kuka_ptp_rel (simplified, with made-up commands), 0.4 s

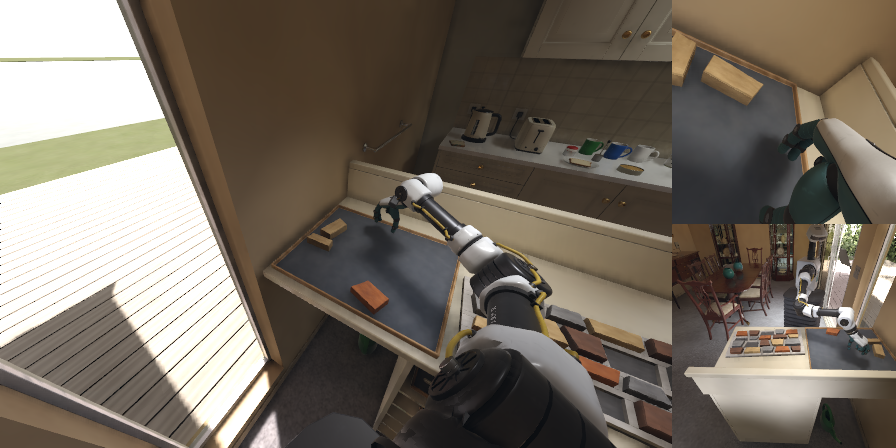R joints 17 66 82 67 -65 -4, 475 -610 964, 0 1 -100, 100 -8 0, 62, tips 15 8 124, 24 85 125, 6 85 126, -10 40 66, -21 39 59. Torso joints 348. Base. Head -38 36. Camera 79 -61 1463, 62 -49 -61, -61 -79 2

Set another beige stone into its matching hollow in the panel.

PTP_REL {A1 0.06, A2 -0.04, A3 -0.11, A4 0.02, A5 -0.01, A6 -0.11}
GRIP(62.5)
SET_base({forward 2.7, left 3.4, turn_left 8.67})
